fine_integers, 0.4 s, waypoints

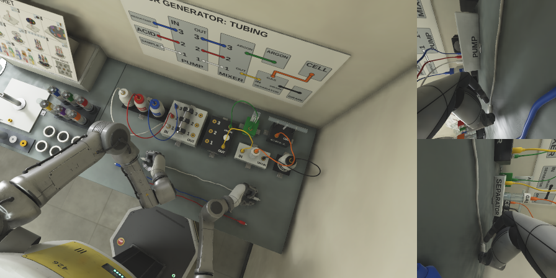R 520 -326 14, 16 -80 -57, 98 20 0, 13, tips 15 30 134, 17 71 136, 7 47 80, -11 43 71. L 424 182 14, -16 80 -57, -98 -19 0, 14, tips 15 -29 134, 16 -72 136, 7 -47 80, -11 -44 72. Base. Camera 399 -164 1231, 20 12 -97, 50 -87 0
52021,-32637,1396,14464,17735,-7578,1313,1516,2969,13382,1651,7142,13594,669,4662,8045,-1066,4346,7128,42425,18219,1359,-18227,15025,9528,1379,1512,-2948,13385,1630,-7200,13567,670,-4695,7997,-1071,-4354,7150,0,0,0

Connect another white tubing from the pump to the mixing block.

51951,-32657,1002,14466,17746,-7552,1261,1527,2894,13380,1615,7152,13493,661,4669,8061,-1068,4345,7137,42357,18194,1013,-18225,15049,9489,1376,1502,-2944,13384,1596,-7126,13563,668,-4714,7922,-1069,-4354,7159,3,-12,-4
